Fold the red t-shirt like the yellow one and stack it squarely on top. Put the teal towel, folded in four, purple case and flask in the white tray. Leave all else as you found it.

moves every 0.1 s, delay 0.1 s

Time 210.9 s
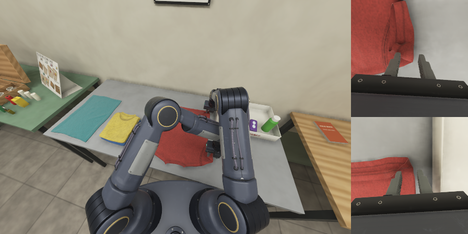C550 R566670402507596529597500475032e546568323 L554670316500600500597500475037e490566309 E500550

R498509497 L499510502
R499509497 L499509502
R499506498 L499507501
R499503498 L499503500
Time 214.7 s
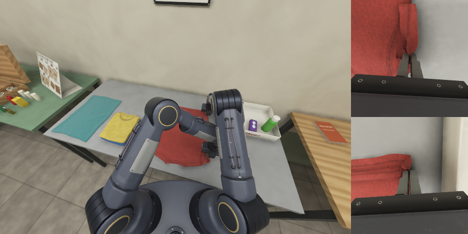C550 R562675402507596529597500475003e544571325 L550676319500600500597500475004e489568311 E500550

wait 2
R499498499 L498500499
R499497499 L497497499
R498494500500500499500 L497492499
R498491500 L496487499499501500500
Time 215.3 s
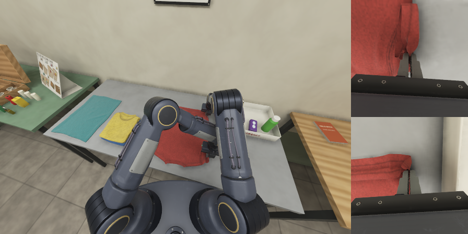C550 R562675402507596528597500475003e544571324 L549674319500600500597500475004e488567311 E500550

R496489500 L494483500
R496489500 L492482501500500501500
R495489500 L490482502
R493490501 L488483502
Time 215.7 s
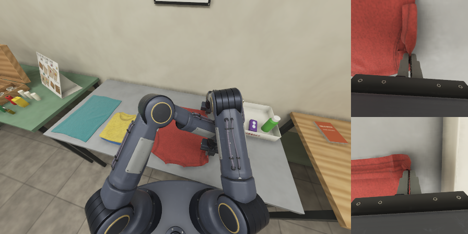C550 R561670402508596528597500475003e542569323 L547667319500600500597500475004e484563310 E500550

R491491501 L485485503
R490491501 L484486503
R490492502 L482489503
R490494502 L482491504e481495503
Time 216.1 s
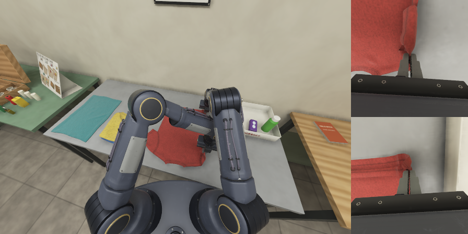C550 R557667404508596528597500475003e540568322 L540661321500600500597500475004e477558309 E500550

R489496502 L481493504e481496504
R489496502 L480494504e482494502
R489496502 L480495504
R488498501 L480497504
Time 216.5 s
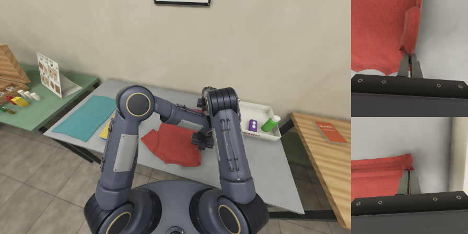C550 R553666405508596528597500475003e538568322 L532659323500600500597500475004e470555310 E500550

R488500502 L479500505
R489500502 L480502505
R489501502 L480503505
R489501502 L481504504
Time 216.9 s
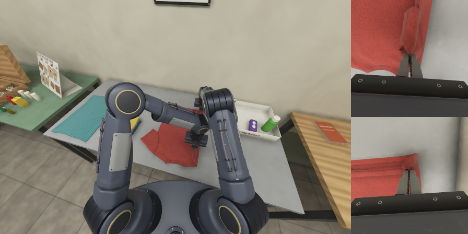C550 R548666406508596528597500475003e535569322 L524660325500600500597500475004e464554310 E500550

R489503502 L482506503
R490504501 L483508503
R491505501 L483510503
R492506501 L485512503
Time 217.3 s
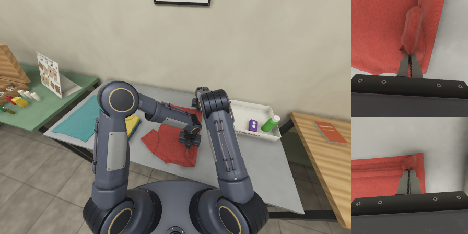C550 R544668407508596528597500475003e533571323 L517663327500600500597500475004e460554311 E500550

R493507501 L487515503
R494508501 L490516502
R496508500 L493515500
R498507499 L495514500
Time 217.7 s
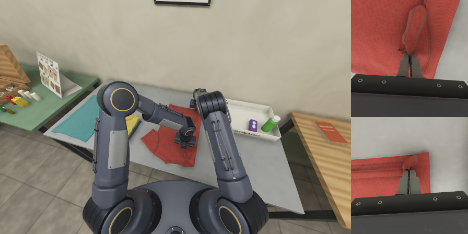C550 R542672408508596528597500475003e531574324 L512670328499600500597501475004e459556313 E500550

R499505499 L497510500
R499503499 L498506500
L499503499
hold
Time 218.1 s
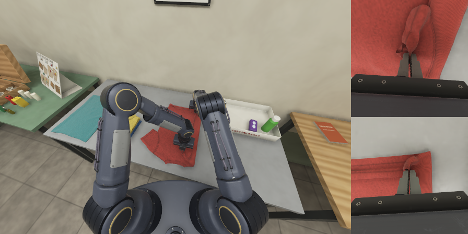C550 R541673408508596528597500475003e531575325 L511673329499600500597500475004e460557314 E500550

R500500499
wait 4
R500500499
hold
hold
hold
R499500500 L499499500
R497499500 L497499500
R494499500 L494500501500500499500
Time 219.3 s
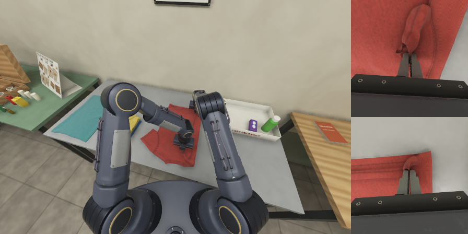C550 R541673408508596528597500475003e531575325 L511673329499600500597501475004e460557314 E500550

R492499501 L493500501
R493499501 L494500501
R496499500 L496499500
R498499500 L497499500
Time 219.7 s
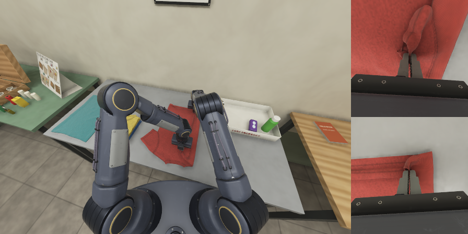C550 R538673408508596528597500475003e529576325 L509673329500600500597500474004e458557314 E500550

hold
hold
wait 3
L501500499
hold
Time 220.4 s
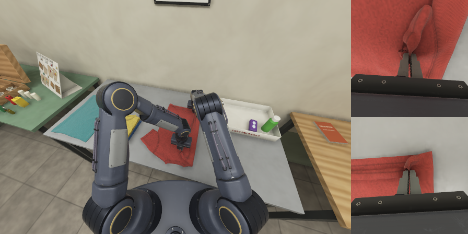C550 R538673409508596528597500475003e529576325 L508673330500600500597500475004e458557314 E500550

hold
hold
R500500499499500500510 L500499499500500500510
R500500499499500500508 L500499499500500500507
hold
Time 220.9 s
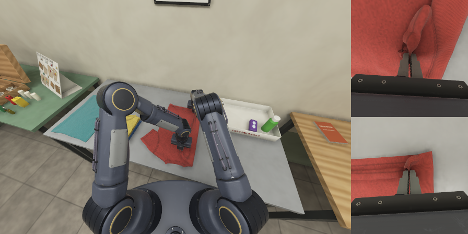C550 R538673409508596528597499475006e529577325 L509673329500600500597500475013e458557314 E500550

L500500499
R500499499501500500509 L500500499500500500508
hold
hold
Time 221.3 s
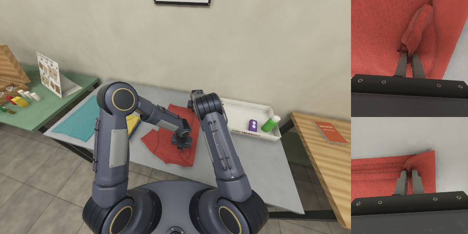C550 R538673408508596528597500475011e529576325 L509673329500600500597500475017e458557314 E500550

hold
hold
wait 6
R499499499 L499499499
R498499499 L498499499
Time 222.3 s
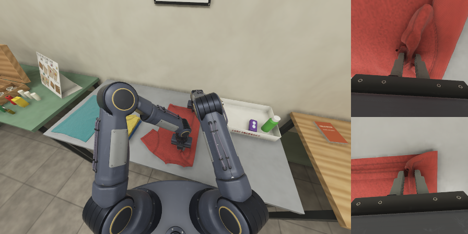C550 R538673409508596528597500475022e529576325 L509673329500600500597500475022e458557314 E500550

R496498500 L496499500
R494497501 L495498500
R493496501 L493497500
R493495500 L492495501
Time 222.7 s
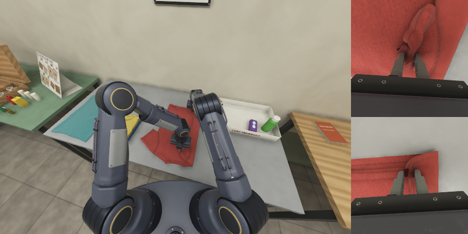C550 R536673409508596528597500475022e528577325 L507673330500600500597500475022e456556314 E500550

R494494500500500501500 L491494501501499500500
R495491499 L492492501
R497482499 L491483502
R498473498 L491474502e480491491
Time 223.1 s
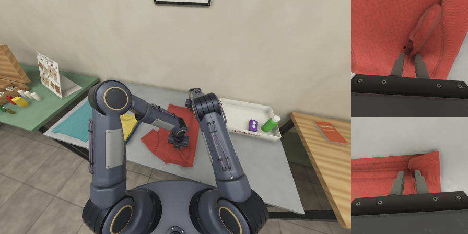C550 R534670409507596528597500475022e528575323 L503670330500600500597500475022e452553311 E500550

R499466497 L490467502
R499466496499500500503 L489466502500500500503
R499468493498500500500 L489468504
R501471489496500501500 L487471505
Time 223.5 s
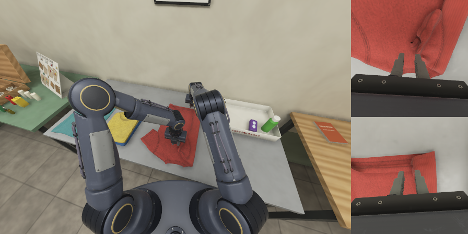C550 R534656408507596528597500475023e529568319 L499656332501600501597500475022e443548305 E500550

R502474482495500501500e501486490 L487475505
R504475477495500501500 L486476506
R506475471496500501500 L485476508
R508475466496500501503 L484475509500500501503
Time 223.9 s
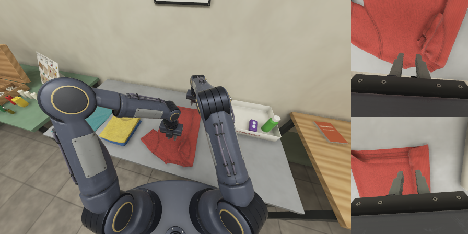C550 R535646401505598521597500475025e530559313 L493646335501600501597500475025e436544298 E500550

R510477461495500501500 L484477509
R511478456494500501500 L483478510
R512479452495500501500 L481479512
R513480449495500501503 L481481512500500500503
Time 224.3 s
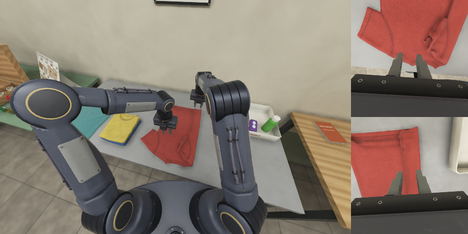C550 R539636384504599515597500475028e535547301 L486636339500600501597500475028e431543294 E500550

R513483451495500501500 L483484512
R511486457496500501500 L485487510
R509491469497501500500 L489491507
R505494481498500500500 L493494504
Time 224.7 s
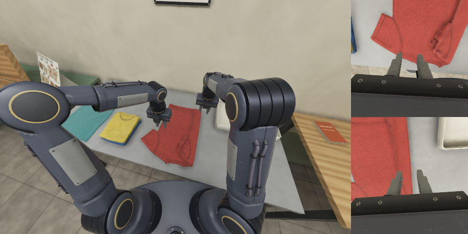C550 R543630365502600510597501475031e541538288 L479630344500600500597500475031e428542292 E500550

R503497491
hold
hold
hold
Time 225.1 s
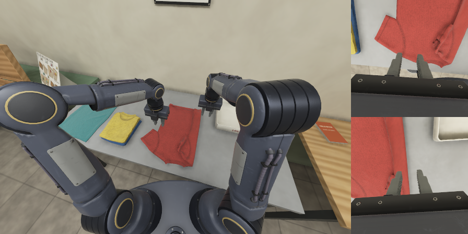C550 R545629362502600508597500475031e542537286 L478629345500600500597500475031e428542291 E500550

B500502497
B501508487
B501517472
B502527457
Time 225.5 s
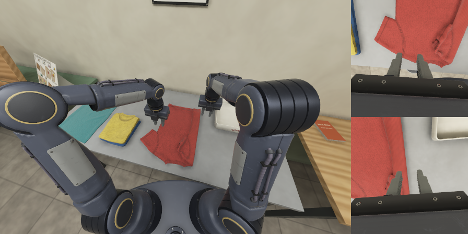C550 R544629362502600508597500475031e541537286 L478629345500600500597500475031e428542291 E500550

B503534445
B505540436
B505543429
B506546424
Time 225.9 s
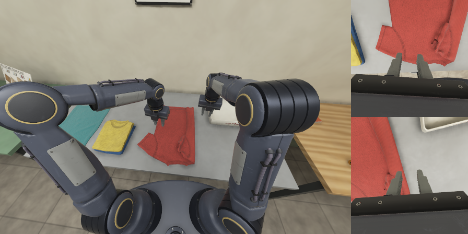C550 R545629362502600508597500475031e542537286 L478629345500600500597500475031e428542292 E500550

B506546424
B505543430
R501500499 B504540434
B503533445
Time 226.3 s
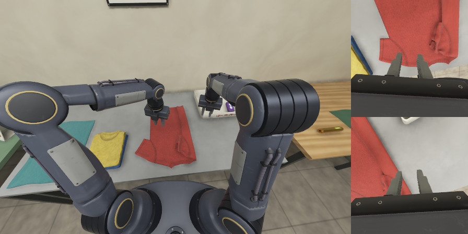C550 R545629362502600508597500475031e542537286 L478629345500600500597500475031e429542292 E500550

B503526457
B502518470
B501509486
hold
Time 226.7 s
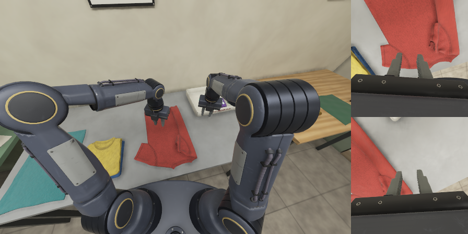C550 R545629362502600508597500475031e542537286 L478629345500600500597500475031e429542291 E500550

hold
hold
hold
R497503496500499500500 L495500503501499500500
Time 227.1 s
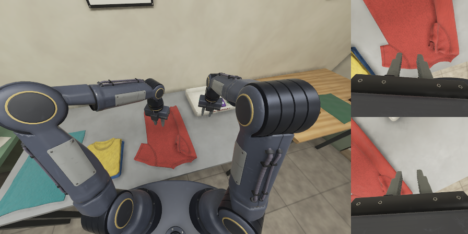C550 R545629362502600508597500475031e542537286 L478629345500600500597500475031e428542291 E500550

R494508493500497500500 L489501508502497500500
R488516487499493500500 L479503517504493500500
R483523483498490500497 L470505525505490500500
R479529479498488500500 L464507531506488500500
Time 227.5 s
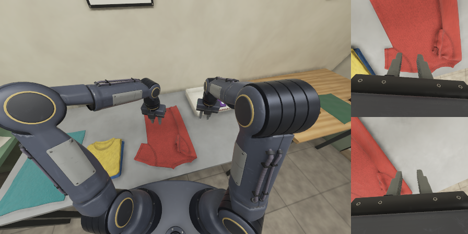C550 R540635358501600507599500484031e541537286 L470630352500600505599501484031e426543291 E500550

R477532477498486500500 L461508534507487500500
R477532477498486500500 L462508534508486500500
R478531479498485500496 L465509533509486500500
R479530482498485500500 L471510530509486500500
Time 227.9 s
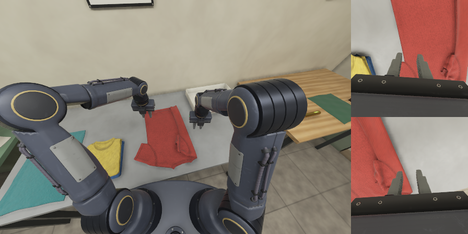C550 R530649349501600504600499504024e538539288 L455634367498599515600501504031e424545293 E500550

R480528484497486500500 L475510528508486501500
R480527487497487500500 L480509527508486501500
R481526490498487500500 L485510525507487500500
R483526492499492501500 L490511523505492500500
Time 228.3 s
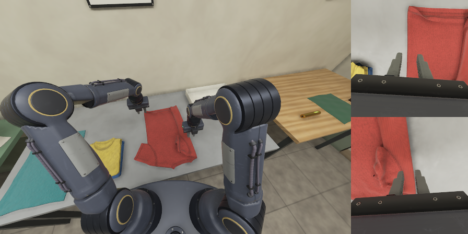C550 R522661344501600500597499524024e533543294 L446639378494597525597500524031e424547298 E500550

R484525493 L494512520
R485524494 L495513518
R485521495500500500500 L496513516
R485514495 L497513514
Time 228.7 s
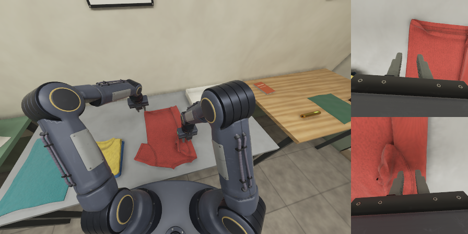C550 R515671341500600500596500526024e527548299 L443645387493596526596500526031e425552305 E500550

R484506495 L498512513
R484501494 L498511511
R483500494 L498511511
R482500494500500500497e485503494 L498512510
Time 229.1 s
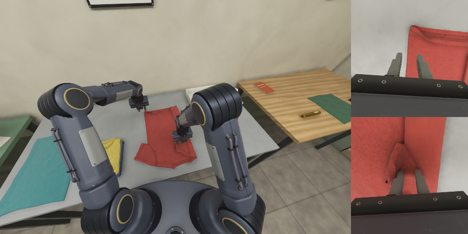C550 R508673339500600500596500526024e522549298 L442650392493596527597500526031e426557310 E500550

R481499494 L498512510
R480499493 L498511509
R479499493 L498511508
R478500493 L499510506
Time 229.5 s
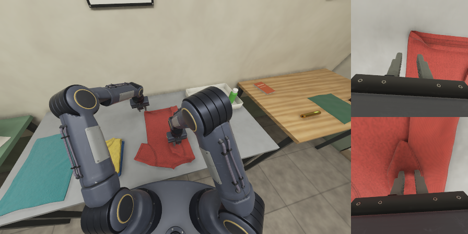C550 R500673337500600500596500527021e516550295 L441655396493596527597500526031e426561314 E500550

R477500493501500500504 L499509505
R474499492 L500509505e498510508
R472496491500500501510 L500509504
R467490490 L501508503
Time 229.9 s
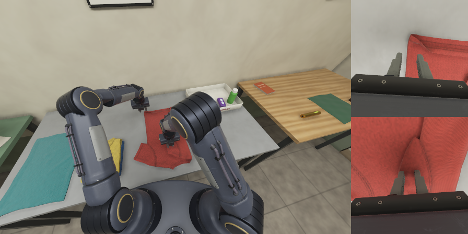C550 R489673334500600500596500527021e510551292 L440660399493596526597500526031e426565317 E500550

R462484488500500500516 L501508502
R458481487 L502507501
R456482486500500500503 L502507501
R456487487 L502506500
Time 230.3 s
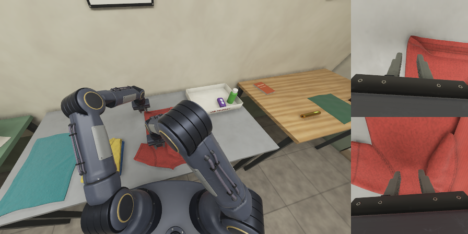C550 R471666329501600500596499526040e503552284 L441663400493596527597500526031e426567319 E500550

R457494487 L501505499
R456499487 L501504499
R458501487 L501504499
R461503488e479517492 L501503499
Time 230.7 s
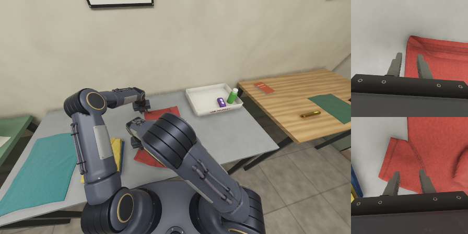C550 R453665324501600500596499527040e495557280 L441666400493596527597500526031e427568320 E500550

R467505489e481517493 L501502499
R477504492e487513496 L501501499
R486503495e492509499
L501500499
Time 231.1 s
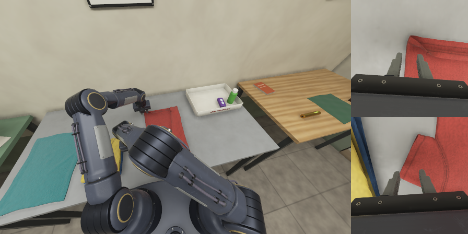C550 R442666321501600500596499526040e489562277 L441667400493596527597500526031e427569320 E500550

R499500499
hold
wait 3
R502499499 L502498499
hold
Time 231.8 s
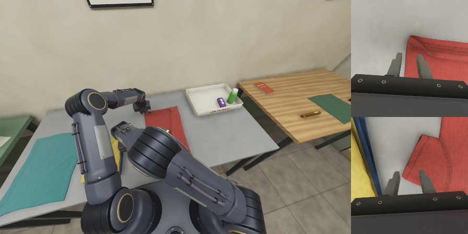C550 R441667321500600500596500526040e488563277 L441667400493596527597500526031e427569320 E500550

R502499499
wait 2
R501501499 L501500499
R502503499500500500497 L501502499500499500500
R503506498 L501505499
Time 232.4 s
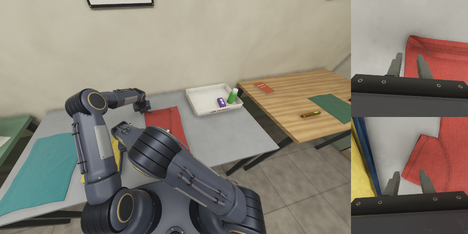C550 R442667321500600500596500527040e488563277 L441667400493596527597500526031e427569320 E500550

R503508498 L501507500
R503510498500500501497 L501508500
R503510498500500501493 L500508499
R503509498 L501508499
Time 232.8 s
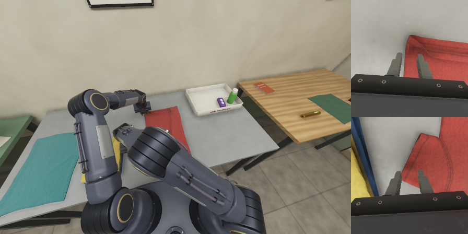C550 R443671321500600500596500526030e488564278 L441670400493596526596500527031e428571322 E500550

R502508498 L501507499
R502507499 L501506499
R501506499 L501505499
R501504499 L501504499
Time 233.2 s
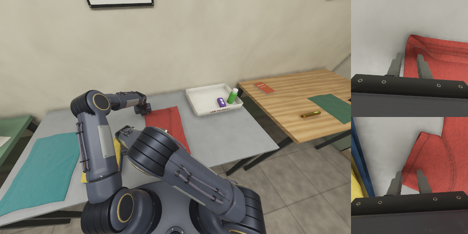C550 R443674320500600500596500526030e487565279 L441674400493596526596500527031e428572323 E500550

R501503499 L501503499
R501502500 L500502499
R501502500 L500502499
hold
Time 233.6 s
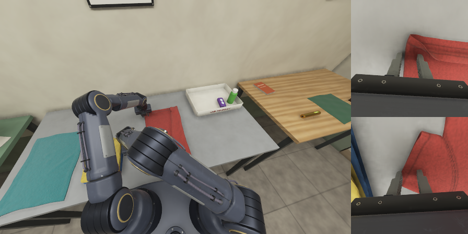C550 R443676320500600500596500526030e487566279 L441675400493596527596500527031e428573323 E500550

L501500499
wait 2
R502501499500500500495 L502500500500500501495
R503501500500500500490 L503500500500500501490
L503500500
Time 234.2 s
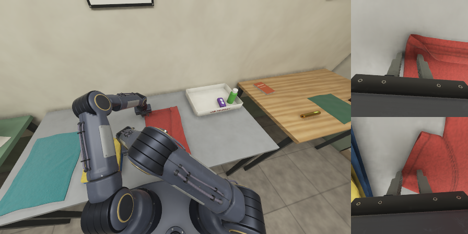C550 R443676320499600500596501527030e487566280 L442675400492596527596500527031e428573324 E500550

R504501500500500500490 L503500500500500500485
R504501500500500500495 L503500500
R504501500500500500490 L503500499500500500490
R504501500 L503500499
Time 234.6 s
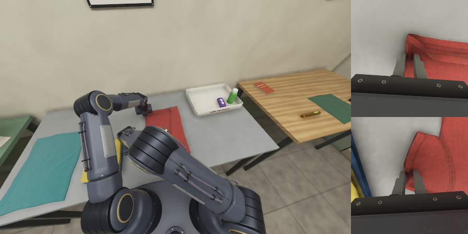C550 R444676321499600500596501526011e487565280 L443675401493596527596500527011e429573324 E500550

R504501499500500499497 L503500500500500500497
R504501499 L504500500
R504502499501500500495 L503500500500500500495
R504501500 L503500500
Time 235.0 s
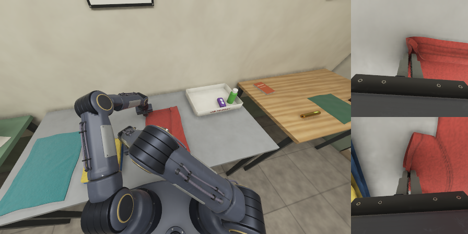C550 R445676321500600500596500527003e488565280 L444675401493596527596500527003e429573324 E500550

R504501500 L503500500
hold
hold
hold
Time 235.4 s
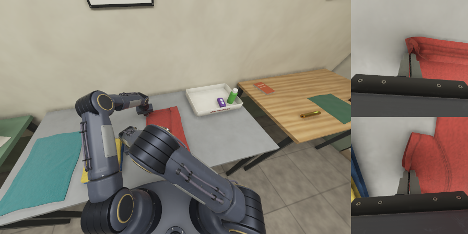C550 R446676321499600500596501526002e488565280 L444675401493596527596500527002e430574324 E500550

hold
R500500499500500499511
R498499498500500499524
R497498498500500500500
R497497498
hold
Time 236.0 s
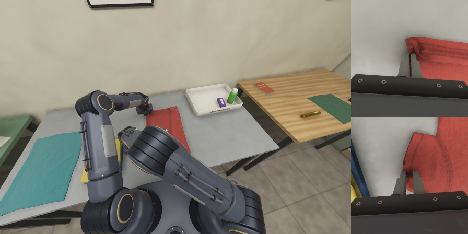C550 R445675321500600500596500526026e487565279 L444675401493596527596500527002e430574324 E500550

hold
R500499499
hold
hold
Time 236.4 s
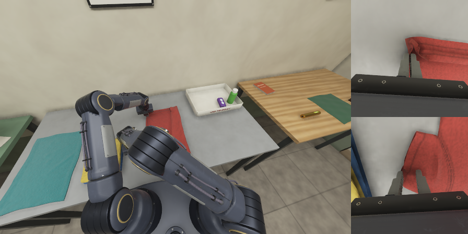C550 R444675321500600500596500526026e487565279 L444675401493596527596500527002e430573324 E500550

hold
R501498499
R501495499500500500503
R501491500500500500503
R501488500
R502486500
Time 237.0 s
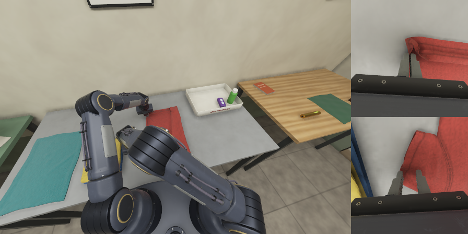C550 R444673321500600500596500526029e488564279 L444675401493596527596500527002e430573324 E500550

R503485499
R505486500
R509486501
R520486503
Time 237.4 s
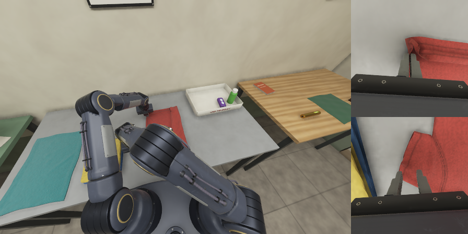C550 R445667321500600500596500526029e491560278 L444675401493596527596500527002e430573324 E500550

R532487506
R541488509
R547490510500500500503e524481504
R548493510
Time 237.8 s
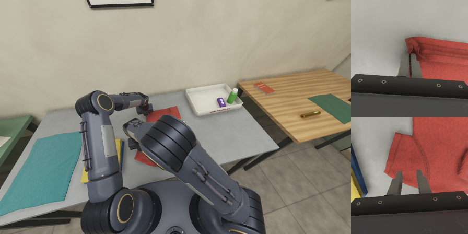C550 R459662324500600500596500527029e500552279 L444675401493596527596500527002e430574324 E500550

R546496510500500500507
R542499510
R540502509500500499506
R537504509
